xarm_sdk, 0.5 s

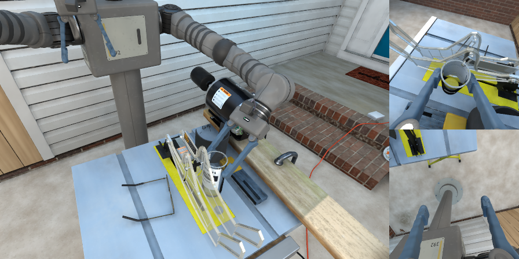R 290 -178 287, 0 0 -100, -7 -100 0, 124. L 740 7 111, 7 -73 -68, -100 -10 0, 60. Camera 1029 -276 551, -64 44 -63, 54 84 5
right.set_servo_cartesian([290.0, -177.7, 286.7, -179.9, 0.0, -4.2])
right.set_gripper_position(850)
left.set_servo_cartesian([740.1, 7.3, 110.9, 179.9, -47.0, -84.2])
left.set_gripper_position(408)

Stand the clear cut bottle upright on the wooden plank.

left.set_servo_cartesian([753.8, 37.3, 192.7, 179.8, -46.9, -75.0])
left.set_gripper_position(354)
